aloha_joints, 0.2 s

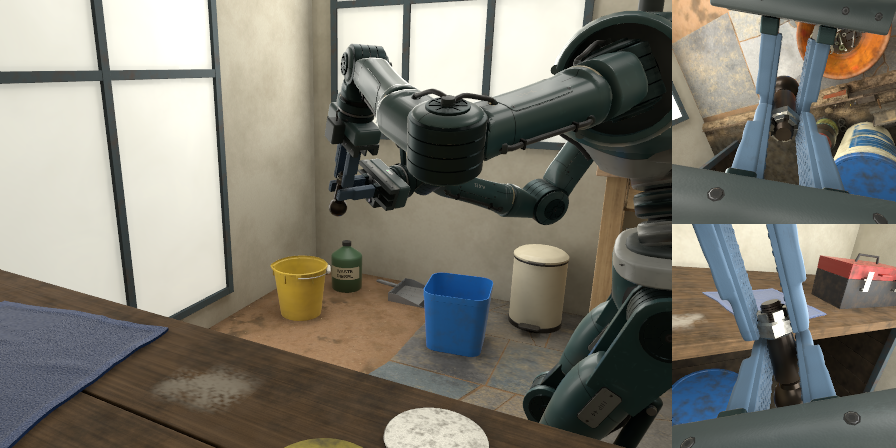R joints 25 -9 -45 85 -135 22 -54, 487 232 164, 49 87 -1, 81 -45 38, 20. L joints 65 60 -55 114 -101 84 -76, 476 236 192, 31 -24 -92, -76 51 -39, 21. Torso joints 431. Camera 11 1098 382, 47 -84 -28, -87 -49 -1
[1.131, 1.049, -0.954, 1.987, -1.757, 1.471, -1.320, 0.19, 0.428, -0.164, -0.788, 1.479, -2.356, 0.386, -0.936, 0.18, 0.431]

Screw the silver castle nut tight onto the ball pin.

[1.132, 1.051, -0.956, 1.989, -1.758, 1.471, -1.360, 0.00, 0.428, -0.162, -0.786, 1.483, -2.359, 0.390, -0.934, 0.00, 0.431]
